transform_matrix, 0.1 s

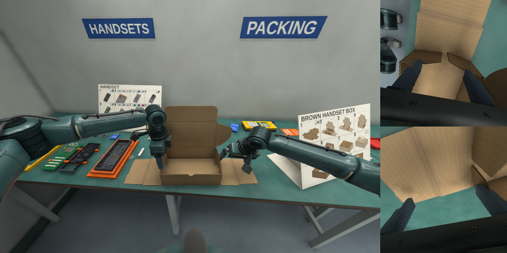R 519 -185 50, 37 13 -92, -3 99 13, 110. L 482 130 88, 1 0 -100, 100 2 1, 74. Base. Camera 116 2 505, 82 2 -57, 3 -100 0
right matrix: -0.928 -0.033 0.370 0.519 0.018 0.991 0.134 -0.185 -0.371 0.131 -0.919 0.050; gripper: 0.110
left matrix: -0.021 1.000 0.006 0.482 1.000 0.021 0.002 0.130 0.002 0.006 -1.000 0.088; gripper: 0.074
base: 0.000 0.000 0.000

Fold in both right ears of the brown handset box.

right matrix: -0.914 -0.036 0.405 0.521 -0.019 0.999 0.047 -0.153 -0.406 0.035 -0.913 0.055
left matrix: -0.020 1.000 0.004 0.480 1.000 0.020 0.004 0.130 0.003 0.004 -1.000 0.076; gripper: 0.075
